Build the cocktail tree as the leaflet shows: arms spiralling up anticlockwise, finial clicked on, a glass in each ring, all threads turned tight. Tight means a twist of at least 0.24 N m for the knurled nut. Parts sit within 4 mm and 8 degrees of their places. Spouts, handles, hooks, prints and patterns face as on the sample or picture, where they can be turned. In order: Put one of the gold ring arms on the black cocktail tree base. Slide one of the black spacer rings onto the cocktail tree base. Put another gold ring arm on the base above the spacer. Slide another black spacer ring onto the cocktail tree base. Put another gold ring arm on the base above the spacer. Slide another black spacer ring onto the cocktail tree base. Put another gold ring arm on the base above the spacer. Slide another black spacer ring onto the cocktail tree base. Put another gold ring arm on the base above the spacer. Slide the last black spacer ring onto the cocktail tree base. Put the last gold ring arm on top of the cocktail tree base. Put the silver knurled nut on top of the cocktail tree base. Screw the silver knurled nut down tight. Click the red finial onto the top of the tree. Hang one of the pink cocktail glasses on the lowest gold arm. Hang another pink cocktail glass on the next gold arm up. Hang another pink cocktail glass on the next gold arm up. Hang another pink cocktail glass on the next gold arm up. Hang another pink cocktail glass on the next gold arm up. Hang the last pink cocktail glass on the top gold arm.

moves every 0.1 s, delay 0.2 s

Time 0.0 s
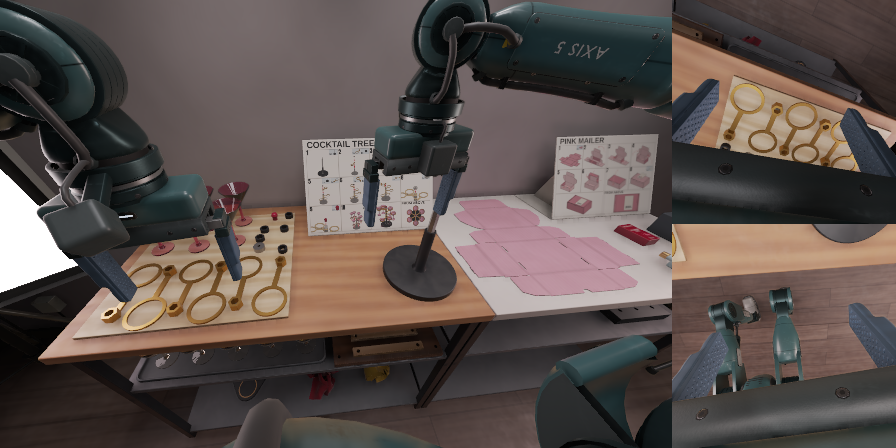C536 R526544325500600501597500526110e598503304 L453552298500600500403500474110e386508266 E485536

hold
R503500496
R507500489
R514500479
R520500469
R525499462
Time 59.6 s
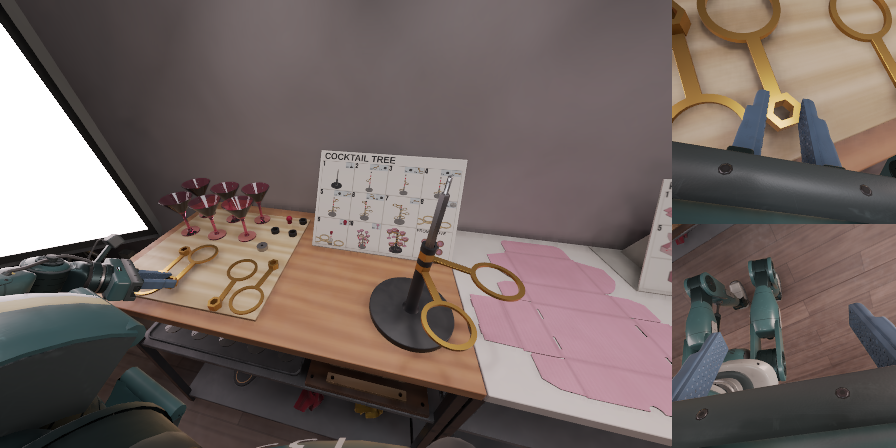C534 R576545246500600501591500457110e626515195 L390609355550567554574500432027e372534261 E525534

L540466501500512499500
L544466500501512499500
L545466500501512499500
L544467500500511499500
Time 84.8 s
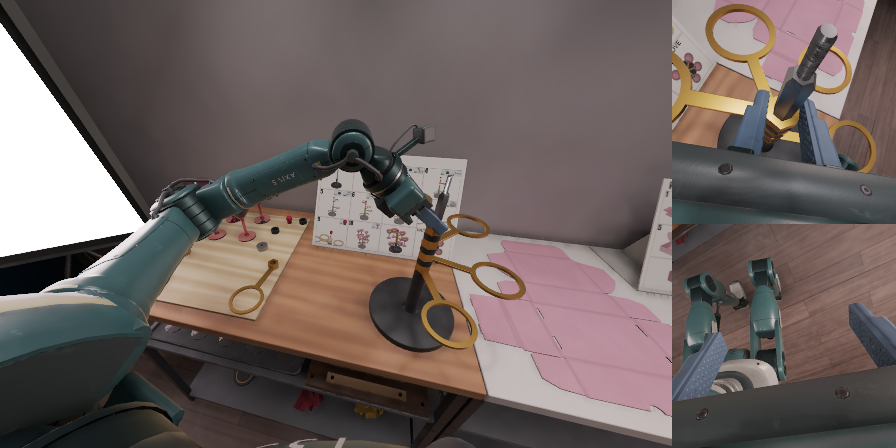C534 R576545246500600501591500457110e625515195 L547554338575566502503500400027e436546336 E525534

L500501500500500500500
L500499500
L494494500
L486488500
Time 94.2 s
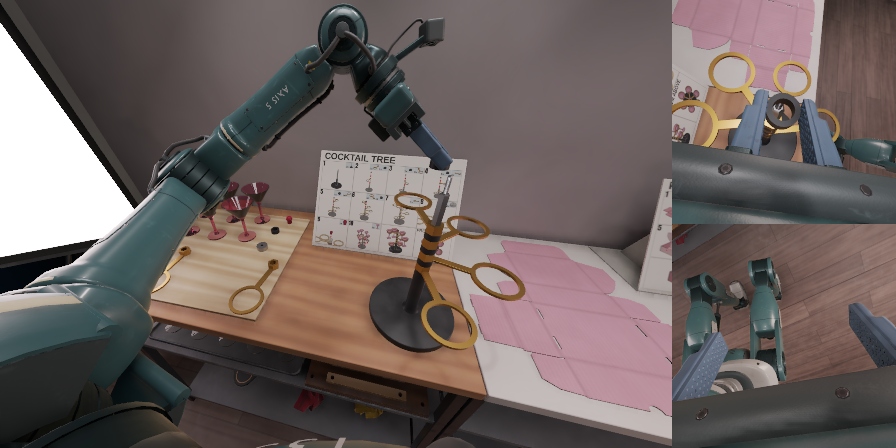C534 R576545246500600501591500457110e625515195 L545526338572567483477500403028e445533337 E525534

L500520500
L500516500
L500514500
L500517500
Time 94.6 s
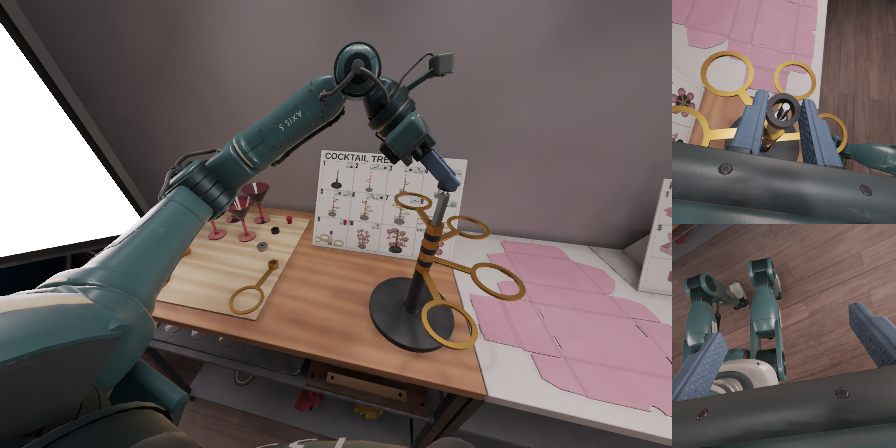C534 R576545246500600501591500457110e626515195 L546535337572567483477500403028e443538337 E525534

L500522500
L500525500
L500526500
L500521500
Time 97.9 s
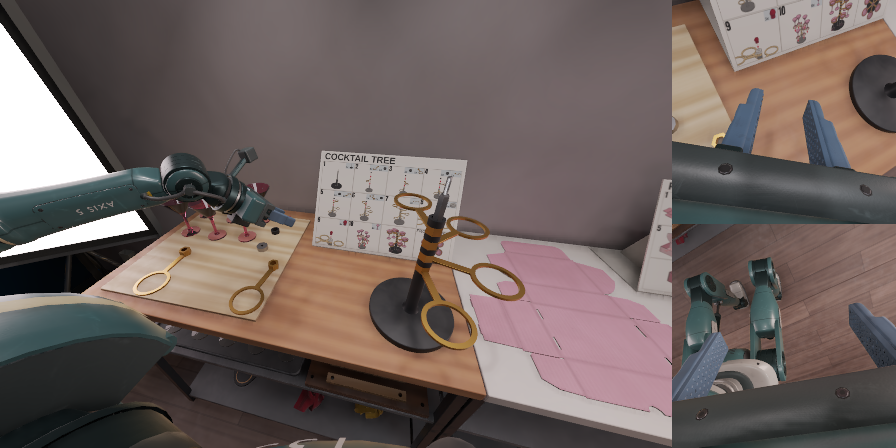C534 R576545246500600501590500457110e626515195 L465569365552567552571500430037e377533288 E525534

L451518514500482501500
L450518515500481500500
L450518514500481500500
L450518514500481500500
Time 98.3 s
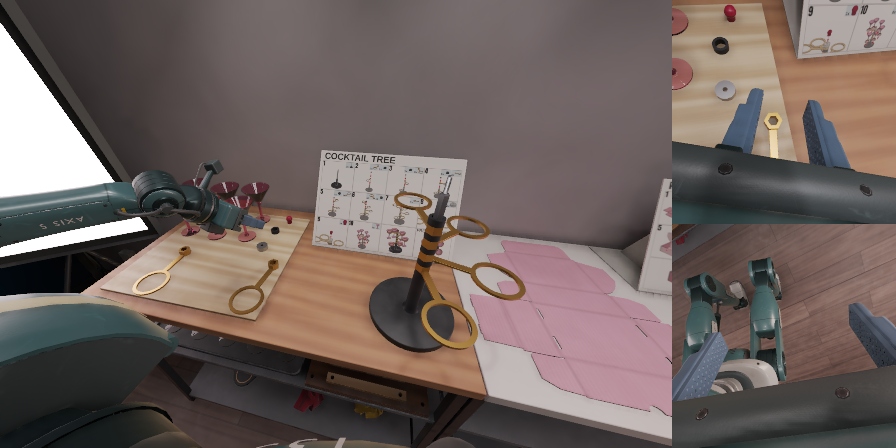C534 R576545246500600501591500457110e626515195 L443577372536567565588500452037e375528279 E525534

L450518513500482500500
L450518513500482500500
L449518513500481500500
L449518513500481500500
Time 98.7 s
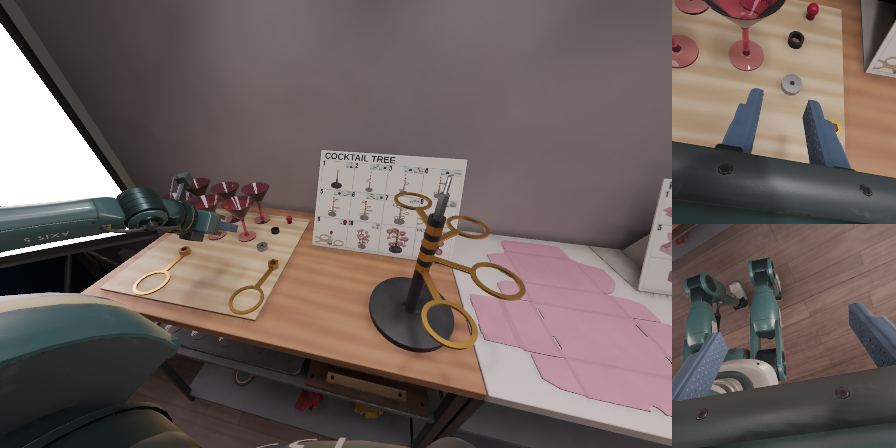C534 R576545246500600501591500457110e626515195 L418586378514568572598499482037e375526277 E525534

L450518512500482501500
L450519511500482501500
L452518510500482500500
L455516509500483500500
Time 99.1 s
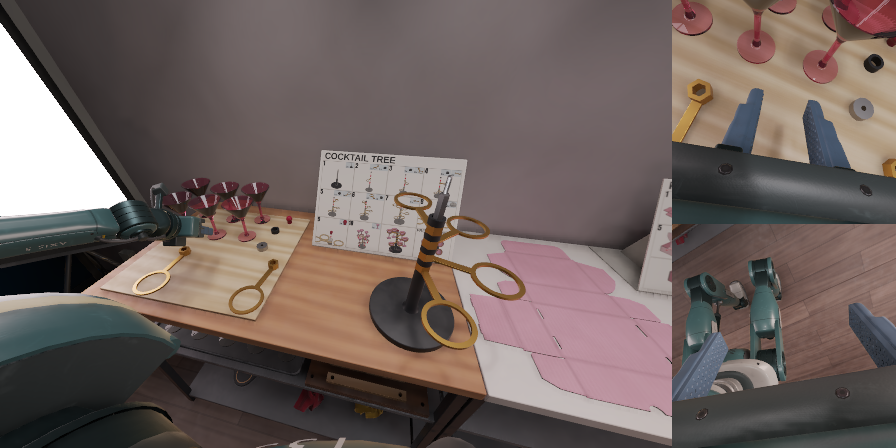C534 R576545246500600501591500457110e626515195 L398593383495567574600500507037e375528279 E525534

L465513506500487500500
L477509503500491500500
L489504501
L497501500500499501500
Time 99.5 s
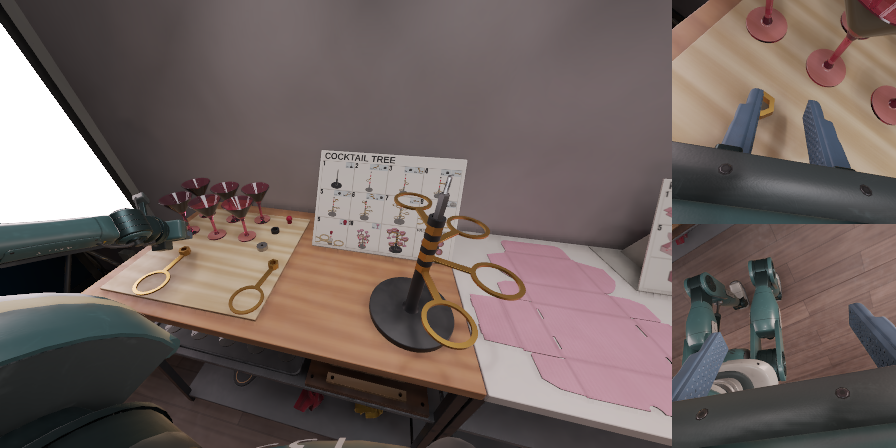C534 R576545246500600501591500457110e626515195 L380600387478567571595500530037e376531282 E525534

hold
hold
hold
hold
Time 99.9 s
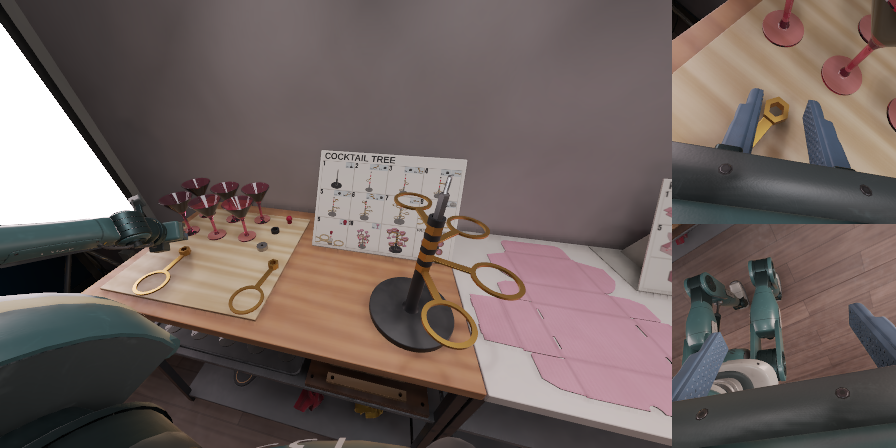C534 R576545246500600501591500457110e626515195 L379600387477567570595500531037e376531282 E525534

L499509503
L497519506
L497525507
L497525506
L498521505
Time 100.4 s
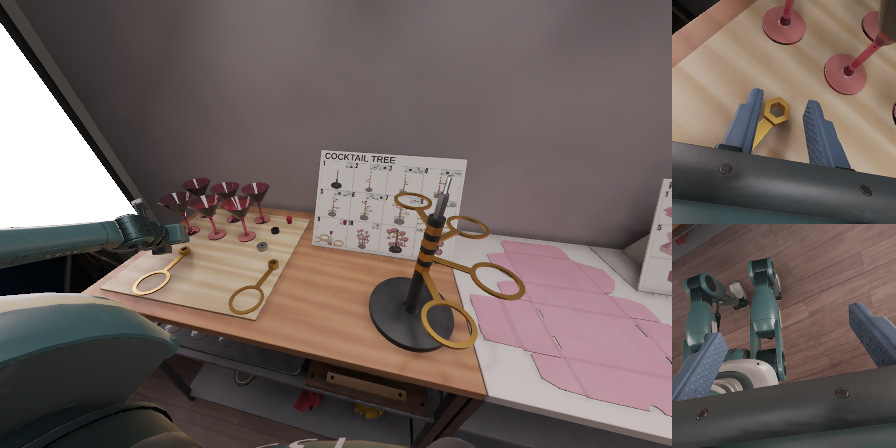C534 R576545246500600501591500457110e626515195 L378605388477567570595500531037e377533286 E525534

L499516504500499500463
L499508502
hold
hold
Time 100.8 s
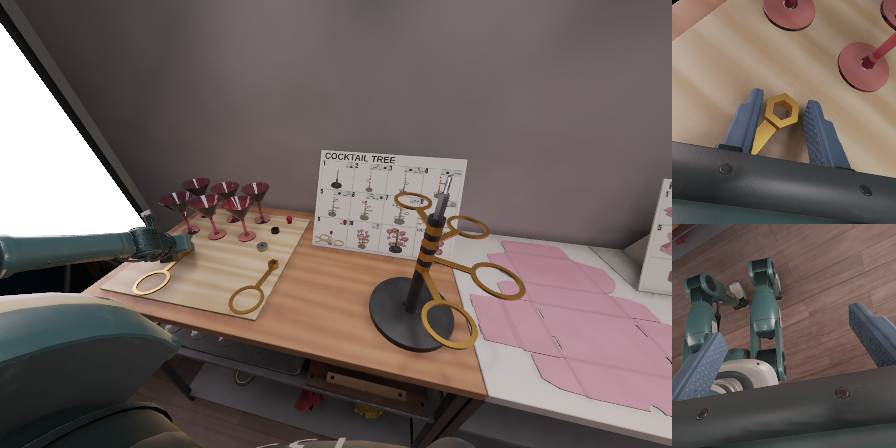C534 R576545246500600501591500457110e626515195 L377614390476567570595500532030e378536290 E525534

L500500500
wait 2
L500491500
L501480500500502500500
L507471499500505500500
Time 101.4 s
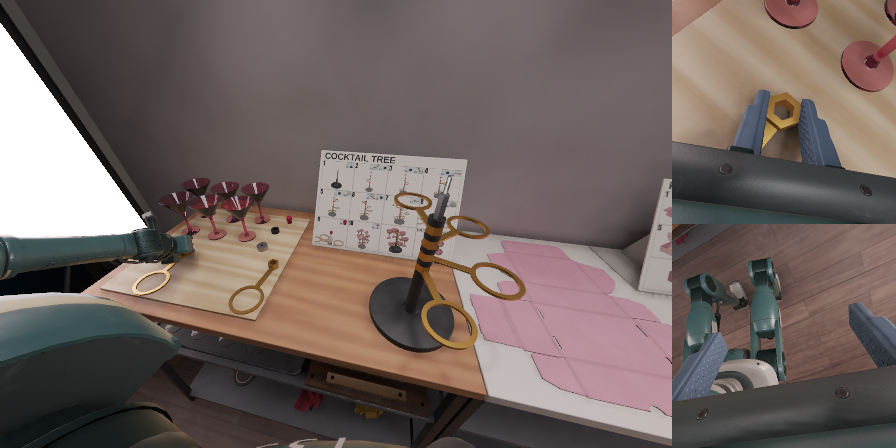C534 R576545246500600501591500457110e626515195 L377614390476567570595500532027e378536290 E525534

L515468498501508500500e494493483
L528468496500511500500
L540469493500513500500
L547471492500514500500
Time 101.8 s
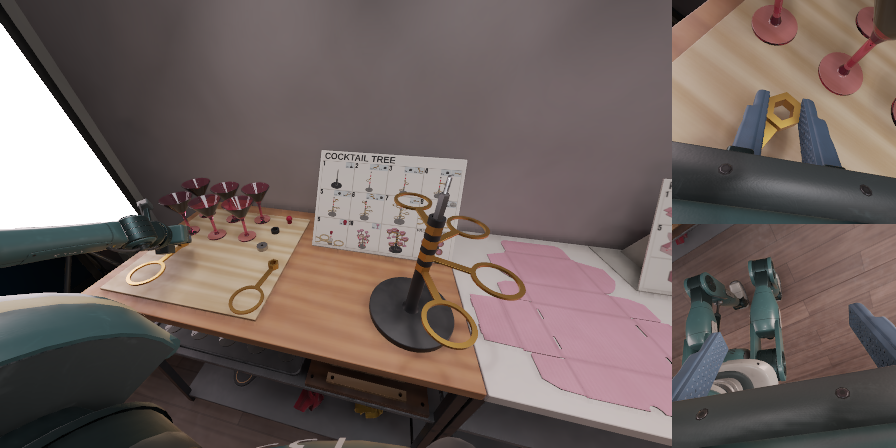C534 R576545246500600501591500457110e626515195 L384600389485567573598500520027e376532283 E525534

L548472492500515500500
L549473491500515500500
L549474491500515500500
L550475491500515500500
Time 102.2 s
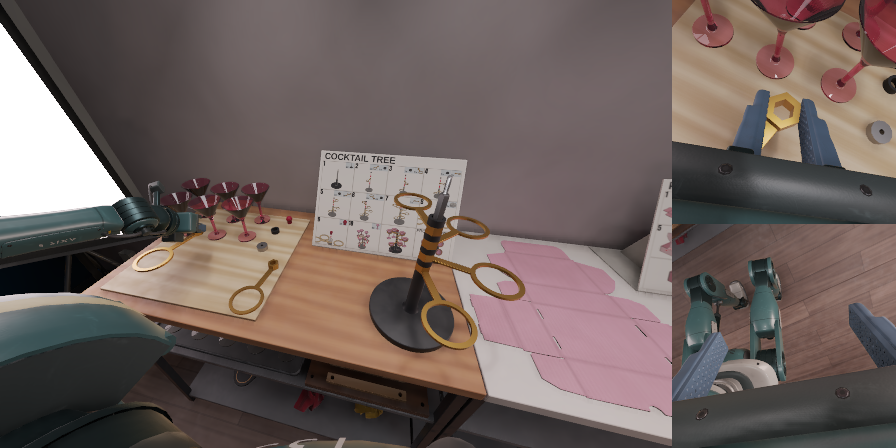C534 R576545246500600501591500457110e626515195 L403588386499567574600500501027e375530279 E525534

L550475490500515500500
L550475489500515499500
L550475488500515499500
L549475487500515500500
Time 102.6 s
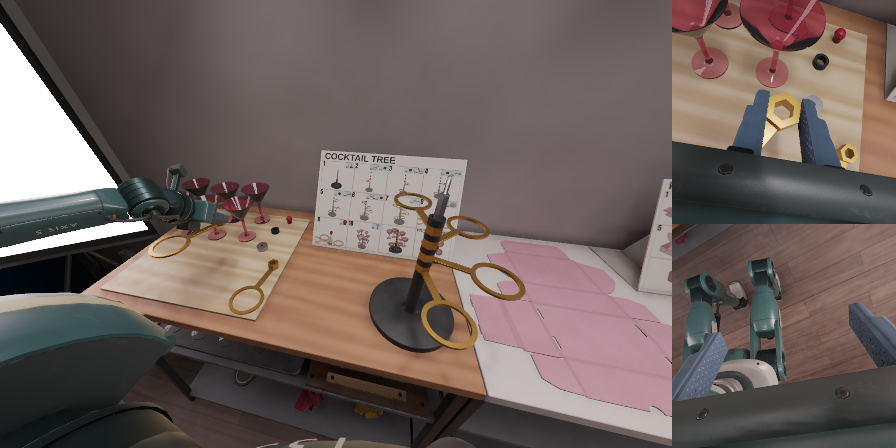C534 R576545246500600501591500457110e626515195 L428576381518567572597500476027e375530280 E525534

L550475486500516500500
L549476486500516500500
L549475485500516500500
L548476483500516500500
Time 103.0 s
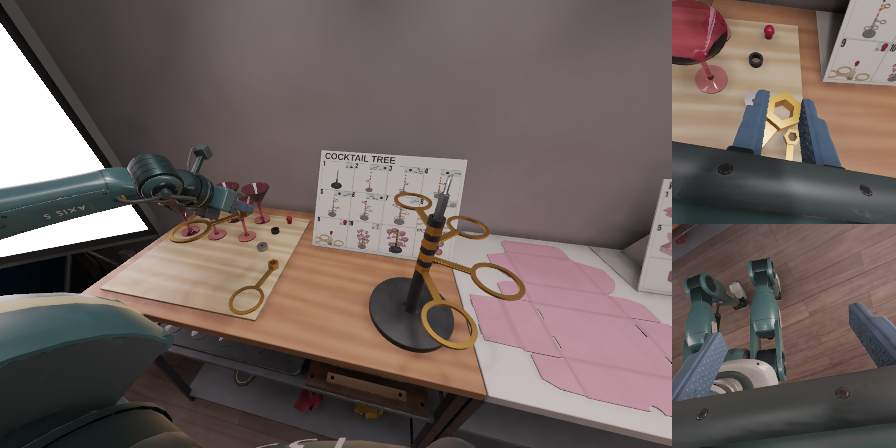C534 R576545246500600501591500457110e626515195 L447566376533567567590500456027e377532287 E525534

L548476482500516500500
L548475482500516500500
L548476481500517500500
L548476480500517499500
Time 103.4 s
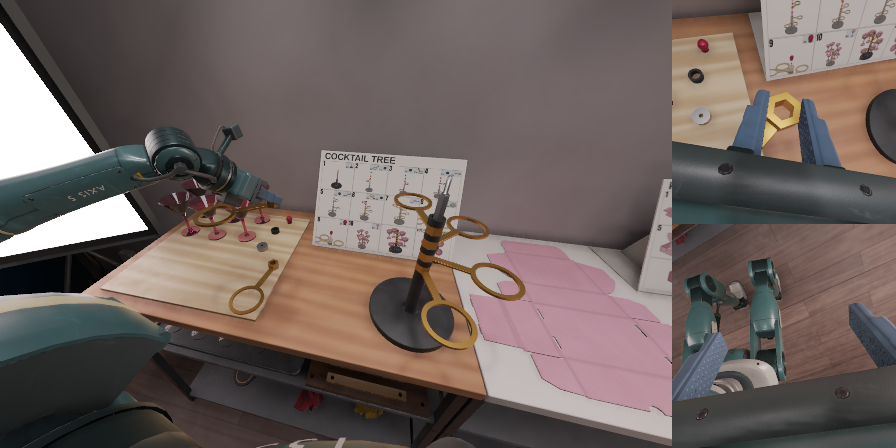C534 R576545246500600501591500457110e626515195 L468555368548567557576500435027e382537299 E525534

L547476479500517499500e526505535
L547476479500517500500e529501535
L547477478500517500500
L546477478500517500500
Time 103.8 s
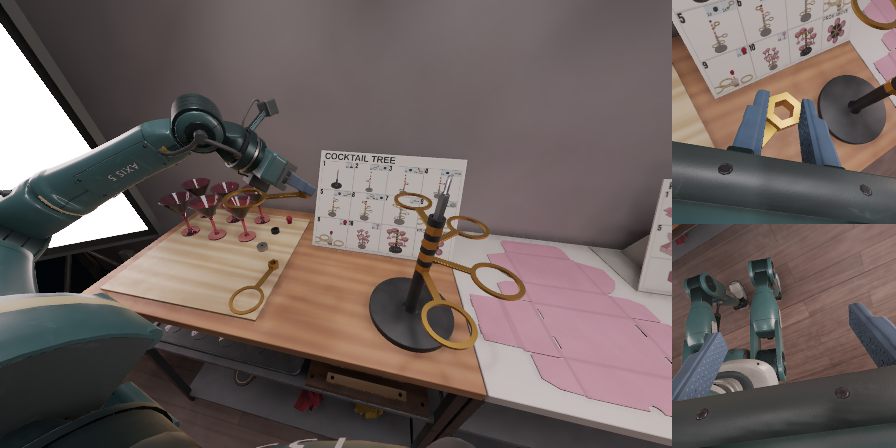C534 R576545246500600501591500457110e626515195 L489545359561567542557500418027e394539314 E525534

L545477478500517500500
L545477477500517499500
L546476477500517499500
L544477477500517500500
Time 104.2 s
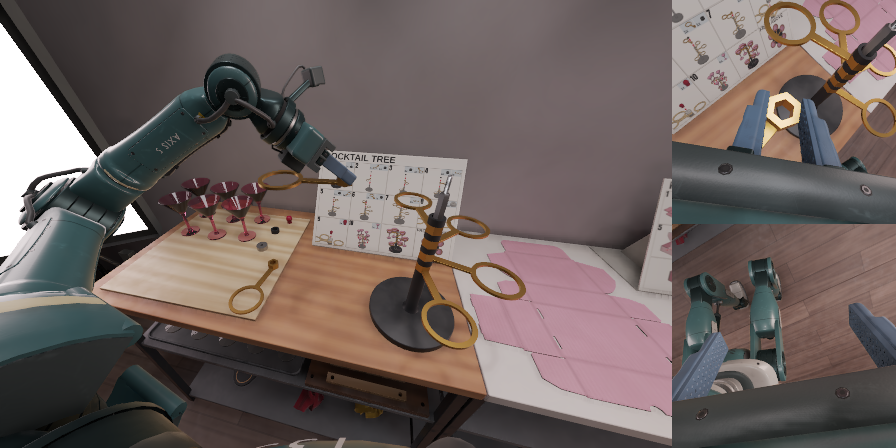C534 R576545246500600501591500457110e626515195 L510534349570567525534500406027e412538328 E525534

L541479478501516500500
L531484483501512499500
L520489489500508500500
L510494495500504500500
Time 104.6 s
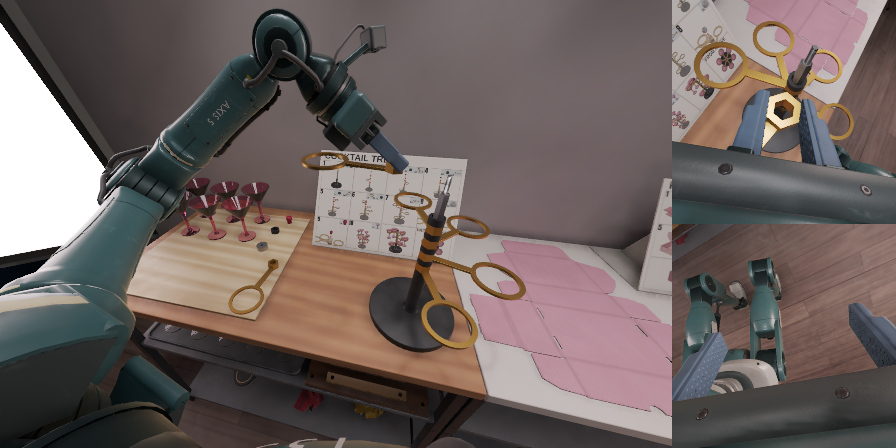C534 R576545246500600501591500457110e625515195 L529525339574567507509500400027e430533335 E525534

hold
hold
hold
L509501500
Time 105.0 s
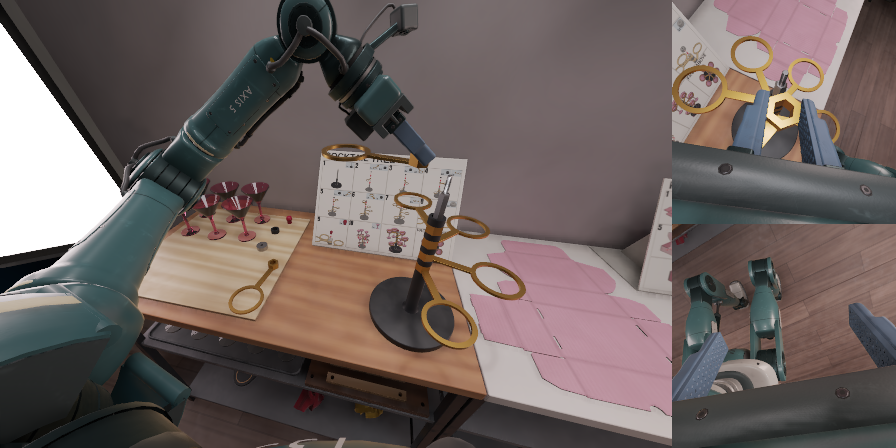C534 R576545246500600501591500457110e626515195 L533522337574567503504500400027e433532336 E525534

L519503501
L529505501
L533507501
L523516501
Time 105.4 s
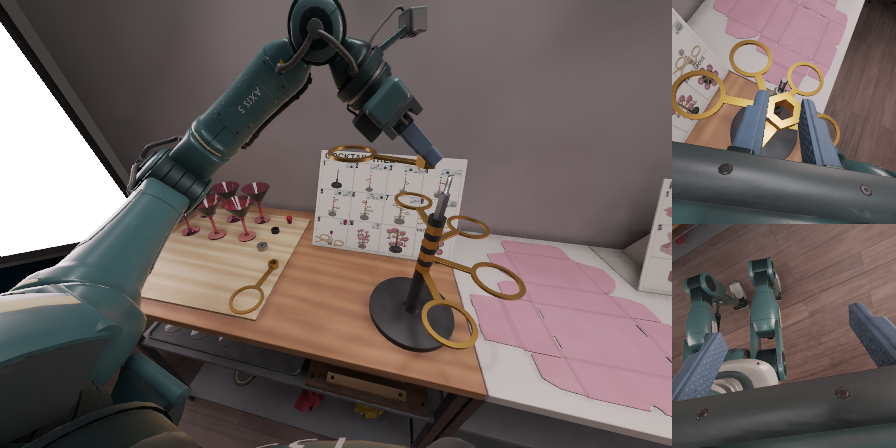C534 R576545246500600501591500457110e626515195 L538523338574567503504500400027e439532337 E525534

L509524501
L501523500500500500500
L499519500
L500516500
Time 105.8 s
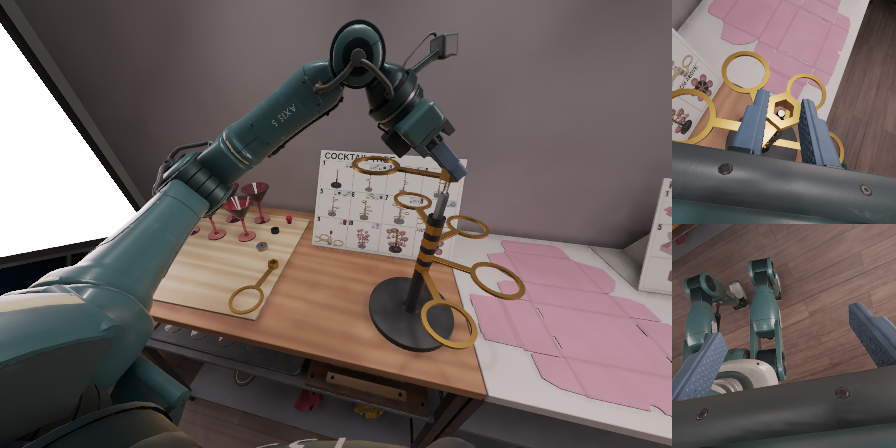C534 R576545246500600501591500457110e626515195 L547531338574567503504500400027e443536337 E525534

L500516500
L500521500
L500524500
L499521500
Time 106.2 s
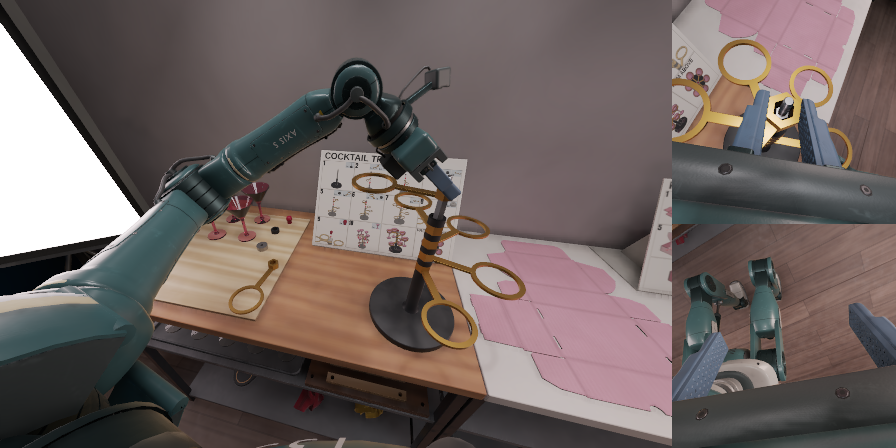C534 R576545246500600501591500457110e626515195 L547539338574567503504500400027e441540337 E525534

L499515500
L500507500
hold
L500502500
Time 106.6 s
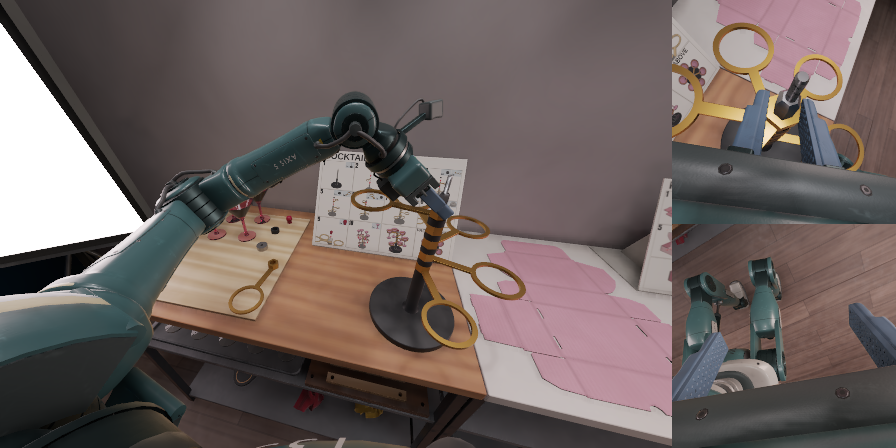C534 R576545246500600501591500457110e626515195 L547547338574567503504500400027e439544337 E525534

hold
L500502500500500501511
hold
L500500500
hold
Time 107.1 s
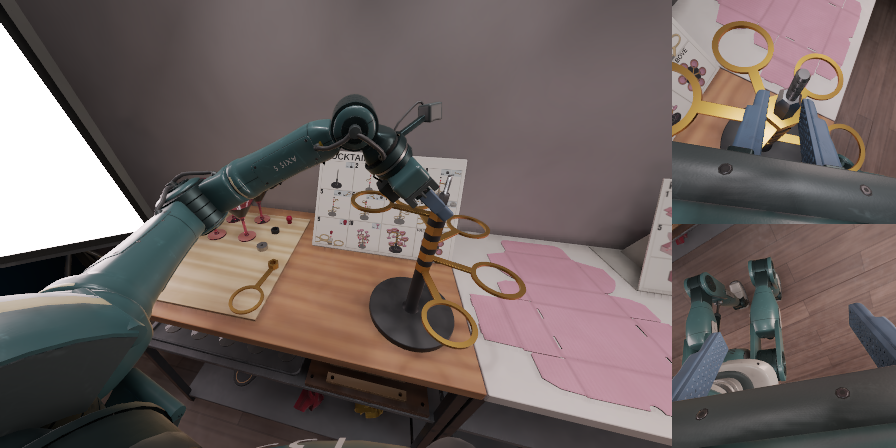C534 R576545246500600501591500457110e626515195 L547547338574567503504500400035e439544337 E525534

L499499500
L494494500
L486487500
L477480500500494501500e482484498
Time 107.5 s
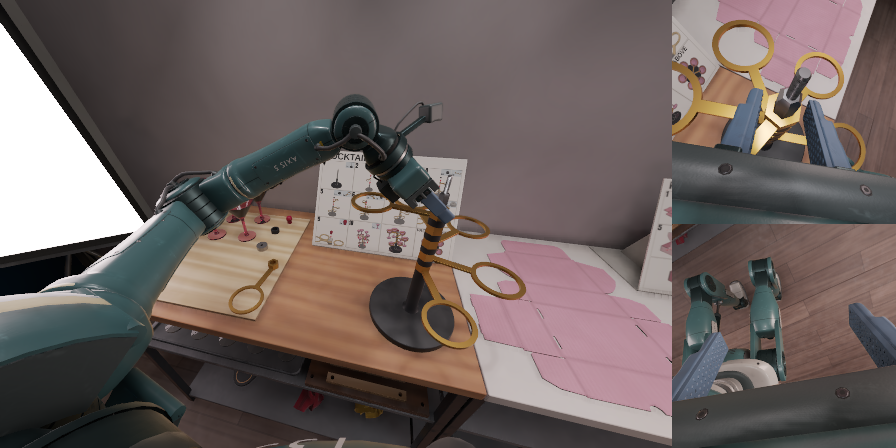C534 R576545246500600501591500457110e625515195 L546547338574568503504500400038e438543336 E525534

L470476502500488501500e478480497
L466477510500484501500
L464481519500482502500
L463489526499482502500
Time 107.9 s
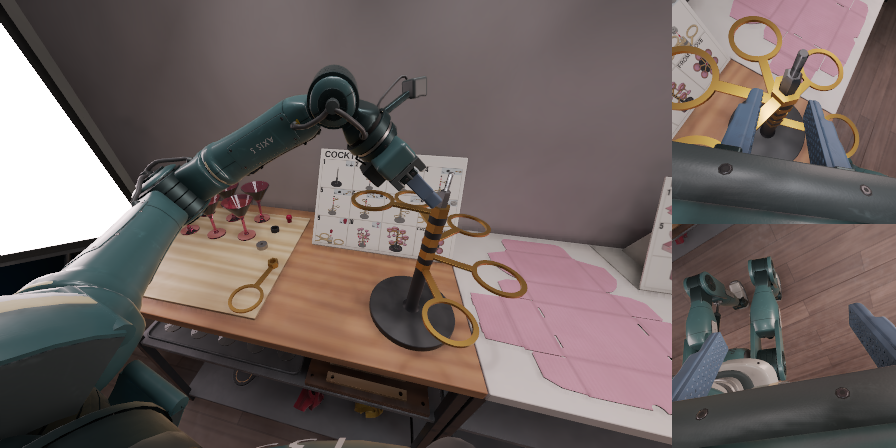C534 R576545246500600501591500457110e626515195 L533537340572568515520501402038e429537335 E525534

L464493530499482501500
L464497533499482501500
L465499535499482501500
L466501536500482501500
